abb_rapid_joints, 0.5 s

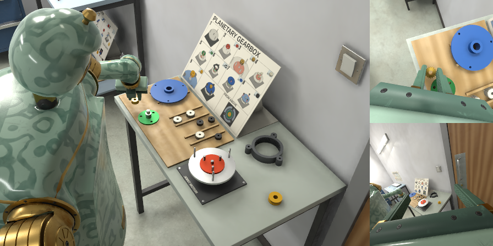R joints 21 60 22 107 -73 87 -64, 414 -331 1318, 39 92 -7, 92 -39 -6, 110. L joints -47 38 41 112 58 -90 -78, 154 625 867, 3 40 -92, 100 -9 -1, 25. Torso joints 396. Base. Camera 256 -589 1867, 5 73 -69, 100 -7 0
T_ROB_R: MoveAbsJ [20.8,59.7,22.4,107.0,-72.6,86.7,-63.6], vmax, fine, tool0;
T_ROB_R: g_MoveTo 110.0;
T_ROB_L: MoveAbsJ [-46.9,38.3,40.6,112.0,57.7,-90.5,-78.5], vmax, fine, tool0;
T_ROB_L: g_MoveTo 25.0;
Set_torso [396.0];
Set_base [0.0,0.0,0.0];

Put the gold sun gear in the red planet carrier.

T_ROB_R: MoveAbsJ [20.9,59.8,22.4,107.0,-72.5,86.7,-63.5], vmax, fine, tool0;
T_ROB_L: MoveAbsJ [-43.9,44.9,32.2,128.9,61.8,-102.9,-70.5], vmax, fine, tool0;
T_ROB_L: g_MoveTo 12.1;
